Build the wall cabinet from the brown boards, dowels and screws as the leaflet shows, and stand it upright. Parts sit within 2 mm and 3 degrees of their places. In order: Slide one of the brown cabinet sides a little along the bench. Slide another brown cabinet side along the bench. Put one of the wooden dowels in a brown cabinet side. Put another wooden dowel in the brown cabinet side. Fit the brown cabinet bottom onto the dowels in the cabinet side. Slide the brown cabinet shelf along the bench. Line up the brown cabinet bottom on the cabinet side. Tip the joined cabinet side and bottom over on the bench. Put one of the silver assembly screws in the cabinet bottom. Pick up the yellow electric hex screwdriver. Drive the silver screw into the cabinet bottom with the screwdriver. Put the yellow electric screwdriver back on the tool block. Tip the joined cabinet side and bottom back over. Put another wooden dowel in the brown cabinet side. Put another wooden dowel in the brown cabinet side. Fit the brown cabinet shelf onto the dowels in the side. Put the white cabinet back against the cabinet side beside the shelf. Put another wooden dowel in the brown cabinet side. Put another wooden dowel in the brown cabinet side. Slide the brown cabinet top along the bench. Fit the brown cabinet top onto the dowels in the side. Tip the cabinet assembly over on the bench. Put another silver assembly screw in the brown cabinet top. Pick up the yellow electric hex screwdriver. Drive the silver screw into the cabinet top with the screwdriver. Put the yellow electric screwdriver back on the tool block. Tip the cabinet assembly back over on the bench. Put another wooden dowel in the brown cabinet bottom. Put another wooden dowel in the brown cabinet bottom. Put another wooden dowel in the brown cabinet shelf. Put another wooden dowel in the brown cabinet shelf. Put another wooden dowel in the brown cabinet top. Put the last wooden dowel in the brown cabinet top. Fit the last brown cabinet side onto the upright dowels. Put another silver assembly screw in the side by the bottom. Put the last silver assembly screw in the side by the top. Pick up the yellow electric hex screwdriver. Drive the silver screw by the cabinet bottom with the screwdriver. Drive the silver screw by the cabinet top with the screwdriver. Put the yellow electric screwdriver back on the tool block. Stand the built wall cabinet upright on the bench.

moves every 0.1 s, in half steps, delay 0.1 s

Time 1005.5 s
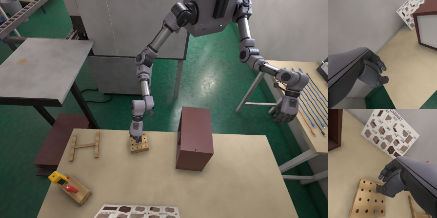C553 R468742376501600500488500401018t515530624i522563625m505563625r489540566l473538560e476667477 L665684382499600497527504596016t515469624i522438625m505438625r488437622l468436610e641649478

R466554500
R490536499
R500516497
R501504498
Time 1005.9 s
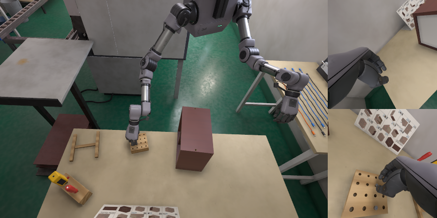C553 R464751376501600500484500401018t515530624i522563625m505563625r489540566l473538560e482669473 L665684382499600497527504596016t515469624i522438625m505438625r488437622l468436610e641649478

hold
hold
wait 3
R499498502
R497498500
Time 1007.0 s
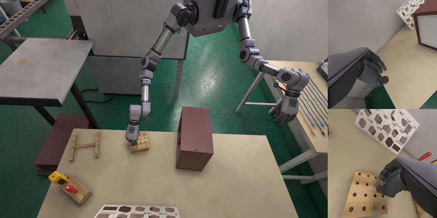C553 R463750376501600500484500401018t515530624i522563625m505563625r489540566l473538560e482669473 L665684382499600497527504596016t515469624i522438625m505438625r488437622l468436610e641649478

R501522498
R501540498500502503500
R504538498
R503522500
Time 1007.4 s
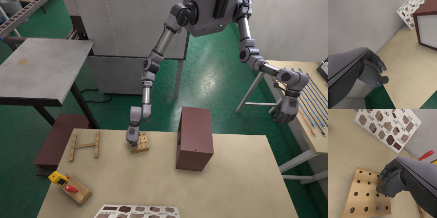C553 R464756376500600500484500401018t515530624i522563625m505563625r489540566l473538560e487671469 L665684382499600497527504596016t515469624i522438625m505438625r488437622l468436610e641649478

R499510502
hold
Rt499503500i500499500m500499500
Rt499506500i500496500m500496500
hold
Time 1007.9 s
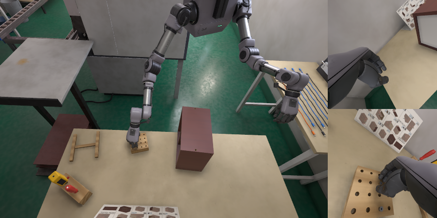C553 R464757375499600500484500401016t515530625i522562625m505562625r489540566l473538560e488671469 L665684382499600497527504596016t515469624i522438625m505438625r488437622l468436610e641649478

Rt500507499i500496500m500496500
Rt500508499i500496500m500496500
Ri500496500m500496500
Rt500506499i500495500m500495500
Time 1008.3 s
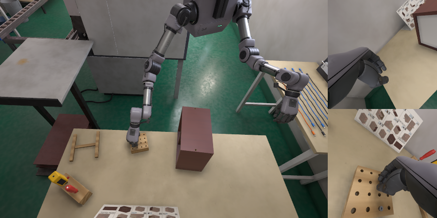C553 R463757376499600500484500401006t515536625i521557625m505556625r489540566l473538560e488671469 L665684382499600497527504596016t515469624i522438625m505438625r488437622l468436610e641649478

Rt500506500i500495500m500495500
Rt500503499i500499500m500500499
Rt501508497i500498498m500498498r500500499l500500499
Rt501514495i500495497m500496497r500500497l500500497
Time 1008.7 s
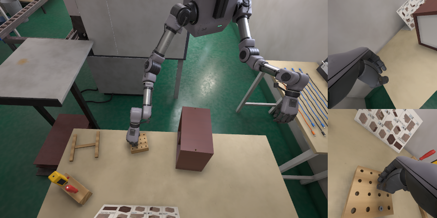C553 R463757375499600500484500401003t515537625i521556625m505555625r489540566l473538559e488671469 L665684382499600497527504596016t515469624i522438625m505438625r488437622l468436610e641649478

Rt502516494i499493497m500494497
Rt502514495r500500497l500500498
Rm500494497r500500497l500500498
Rl500500498
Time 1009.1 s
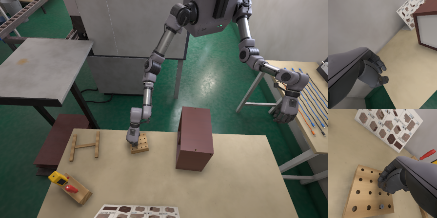C553 R463757376499600500484500401000t516543623i521553624m505553624r489540562l473538556e488671469 L665684382499600497527504596016t515469624i522438625m505438625r488437622l468436610e641649478

Rr500500497l500500498
hold
Rr500501497l500501498
hold
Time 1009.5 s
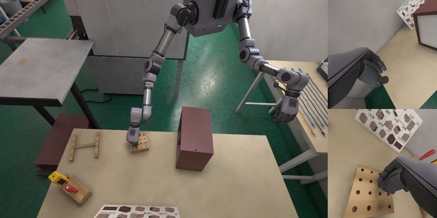C553 R463757376499600500484500401000t516543623i521553624m505553624r488541559l473538554e488671469 L665684382499600497527504596016t515469624i522438625m505438625r488437622l468436610e641649478

hold
Rt501513494i499494497m500494497r500501498l500501498
Rt501514494i499493497m500493497
Rt501514494r500501499
Rr500501500l500501499
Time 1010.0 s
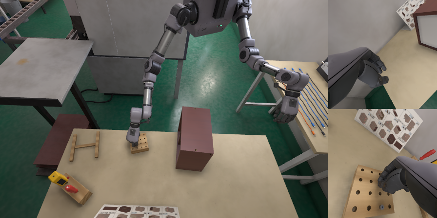C553 R464757376499600500484500401000t516544622i521553624m505552624r488542556l472539551e488671469 L665684382499600497527504596016t515469624i522438625m505438625r488437622l468436610e641649478

hold
hold
R500502500t501511495i500494498m500496497l500500501
R500504500t500502499i500500499m500501500r500498504l500499504
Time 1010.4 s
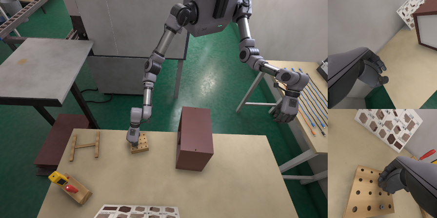C553 R464757376499600500484500401000t516544622i521553624m505552624r488543556l472540551e488671469 L665684382499600497527504596016t515469624i522438625m505438625r488437622l468436610e641649478

Rt499492501i501507501m500508501r500497507l500499504
Rt499488502i501509502m500509502r500499506l501498506
Rt499487502i501509502m500509502r500500506l500498506
Rt499496502i500503501m500500501r500500504
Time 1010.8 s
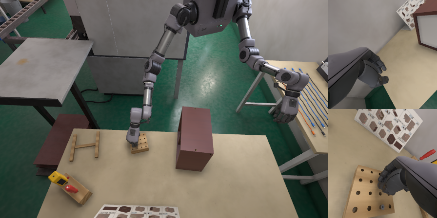C553 R463757375499600500484500401006t515537623i521558624m505559625r489541563l473538557e488671468 L665684382499600496527504596016t515469624i522438625m505438625r488437622l468436610e641649478

Rt500502501i500497501m500496500
Rt500504501m500495500
Rt500505500i500495500m500495500
Rt500506499i499493499m500495500
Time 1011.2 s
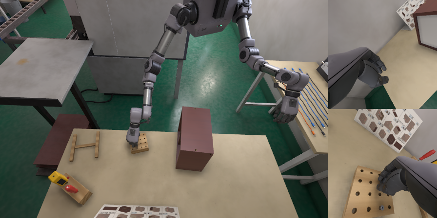C553 R463757375499600500484500401006t515535625i521557626m505557625r489540566l473537560e488671468 L665684382499600496527504596016t515469624i522438625m505438625r488437622l468436610e641649478

Rt500507500i500498500m500497500
Rt500504499i500497499m500498499
Rt501510497i500495498m500496498r500500498l500500498
Rt502514494i499492497m500493496r500500497
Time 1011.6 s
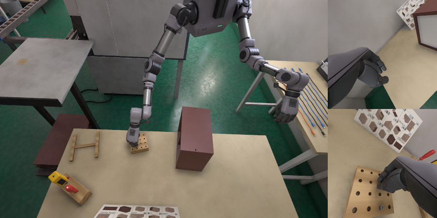C553 R463757375499600500484500401003t515537625i521556626m505555626r489540566l473537560e488671468 L665684381499600497527504596016t515469624i522438625m505438625r488437622l468436610e641649478

Rt502516494i499491497r500500497l500500497
Ri499490496m500492496r500500497
Ri499493497r500500497l500500498
Rt501512496r500500497l500500498
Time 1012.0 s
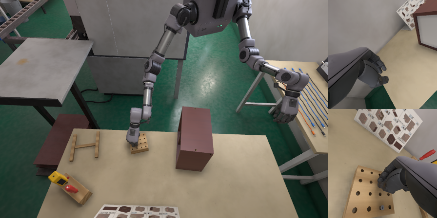C553 R463757375499600500484500401000t516542623i521552625m505552624r489540562l473537556e488671468 L665684382499600497527504596016t515469624i522438625m505438625r488437622l468436610e641649478

hold
Rm500495498r500501497l500500498
hold
Rr500501498l500501498
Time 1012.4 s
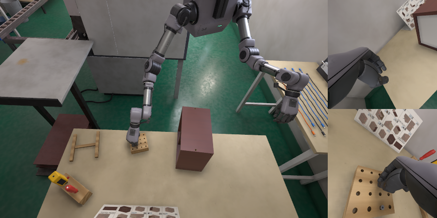C553 R463757375499600500484500401000t516543624i521552625m505552624r488541558l473537554e488671468 L665684382499600497527504596016t515469624i522438625m505438625r488437622l468436610e641649478

hold
Rr500501498l500501498
R500504503
R500494503
R500482503t501510496m500495498r500501500l500501499
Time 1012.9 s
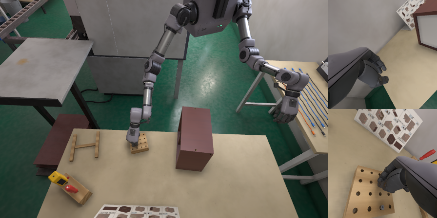C553 R463757376499600500484500401000t516543623i521553625m505552625r488542556l473539552e488671469 L665684382499600497527504596016t515469624i522438625m505438625r488437622l468436610e641649478

R500468500i500494498
R500462500t501509497m500496498l500501499
R500456500l500501500
R501450498
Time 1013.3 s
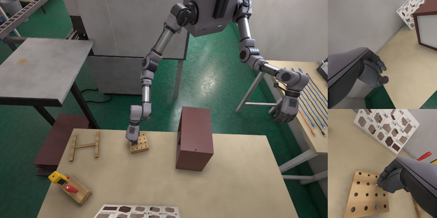C553 R464749376499600500483500401000t516543624i521553625m505552625r488543556l472540551e481669474 L665684382499600497527504596016t515469624i522438625m505438625r488437622l468436610e641649478

R511438493
R525426489
R538418485501498498500
R548414480
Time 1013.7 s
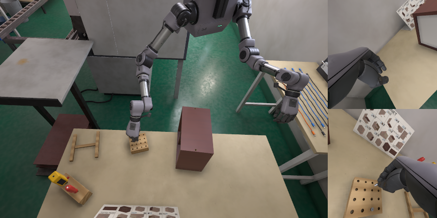C553 R468733374499600500484500401000t516543624i521553625m505552625r488543556l472540551e473664477 L665684382499600497527504596016t515469624i522438625m505438625r488437622l468436610e641649478

R551414477
R552412476
R552412476500498500500
R551412477
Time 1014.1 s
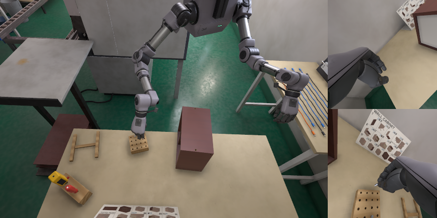C553 R479715369499600500485500401000t516543624i521553625m505552625r488543556l472540551e470659474 L665684382499600497527504596016t515469624i522438625m505438625r488437622l468436610e641649478

R552414478
R553410477
R553412477501498498500
R552414478
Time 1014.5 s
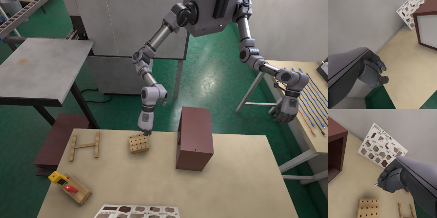C553 R490696364499600500485500401000t516543624i521553625m505552625r488543556l472540551e472657467 L665684382499600497527504596016t515469624i522438625m505438625r488437622l468436610e641649478

R556416477
R562420473500498500500
R570430470
R577442468500498500500
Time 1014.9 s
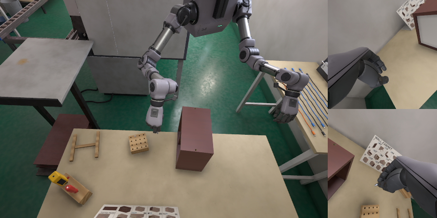C553 R503679358500600500486500401000t516543624i521553625m505552625r488543556l472540551e485660456 L665684382499600497527504596016t515469624i522438625m505438625r488437622l468436610e641649478

R585458464
R590474461500498500500
R594490459
R597502459500498500500
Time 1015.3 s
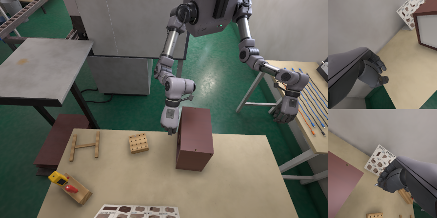C553 R522672350500600500488500401000t516543624i521553625m505552625r488543556l472540551e512663444 L665684382499600497527504596016t515469624i522438625m505438625r488437622l468436610e641649478

R597510459
R594512459499498502500
R589516462
R579522467498498499500
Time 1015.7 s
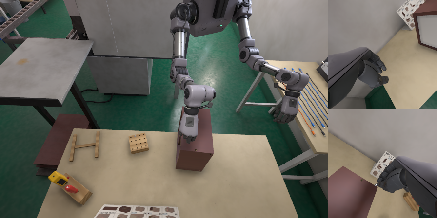C553 R542675341500600501489500401000t516543624i521553625m505552624r488543556l472540551e534659438 L665684382499600497527504596016t515469624i522438625m505438625r488437622l468436610e641649478

R551526480
R518526491
R500518500
R499508502
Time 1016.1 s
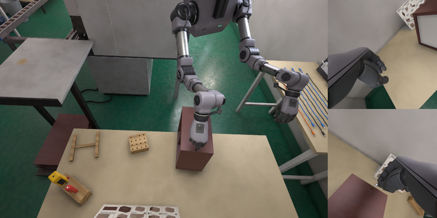C553 R549680338500600500490500401000t516543624i521553625m505552624r488543556l472540551e539658438 L665684382499600497527504596016t515469624i522438625m505438625r488437622l468436610e641649478

hold
hold
hold
R502512504497500503500
R503522505495500506500
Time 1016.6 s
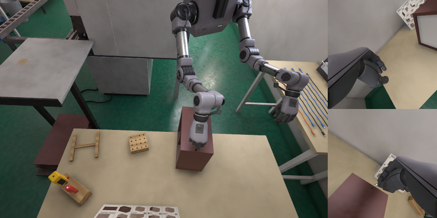C553 R549680338500600500490500401000t516543624i521553625m505552624r488543556l472540551e539659439 L665684382499600497527504596016t515469624i522438625m505438625r488437622l468436610e641649478

R505526507495500506500
R502522504
R502516501499500502500
R500512500
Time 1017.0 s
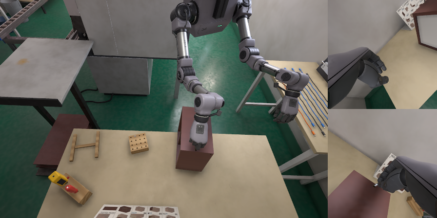C553 R549685339497600497490497401000t516543624i521553625m505552624r488543556l472540551e540662441 L665684382499600497527504596016t515469624i522438625m505438625r488437622l468436610e641649478

R500510500
R500508500
R500508500
R500506500
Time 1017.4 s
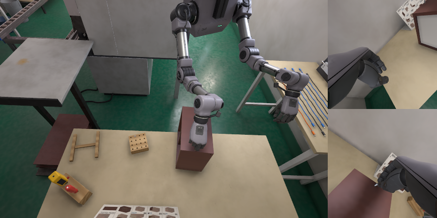C553 R550687339497600497490496401000t516543624i521553625m505552624r488543556l472540551e540662442 L665684382499600497527504596016t515469624i522438625m505438625r488437622l468436610e641649478

hold
hold
hold
R500504500
R500508500
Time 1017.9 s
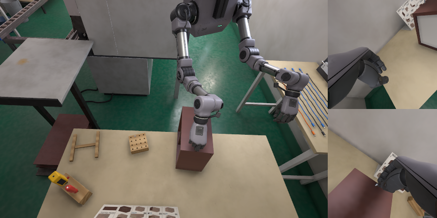C553 R550687339497600497490496401000t516543624i521553625m505552624r488543556l472540551e540663442 L665684382499600497527504596016t515469624i522438625m505438625r488437622l468436610e641649478

R500510500
R500510500
R500510500
R502508501
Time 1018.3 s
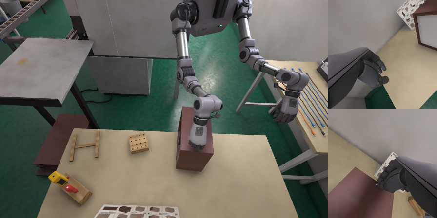C553 R549690339497600497490496401000t516543624i521553625m505552624r488543556l472540551e540663442 L665684382499600497527504596016t515469624i522438625m505438625r488437622l468436610e641649478

hold
R500504500
hold
hold
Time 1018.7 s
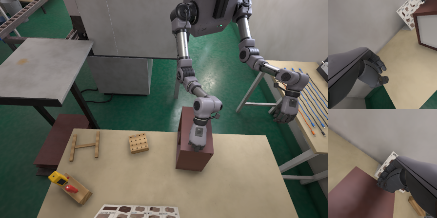C553 R550690339497600497490496401000t516543624i521553625m505551624r488543556l472540551e540663443 L665684382499600497527504596016t515469624i522438625m505438625r488437622l468436610e641649478

hold
R500502500t500506498i500496499m500498499r500499501
R500500500t500497499i500503499m500505500r500498504l500498504
Rt499488501i501511500m500512501r500499505l501497506
Rt499485501i501513500m500514501r500498507l500499505
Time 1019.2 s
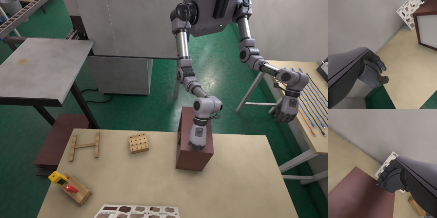C553 R550690339497600497490496401000t516542623i521555625m505554624r488542558l473539553e540663442 L665684382499600497527504596016t515469624i522438625m505438625r488437622l468436610e641649478

Ri501511500m500512501r500498507l500499505
Ri500505500m500505500
Ri500501500m500501500r500500502
hold
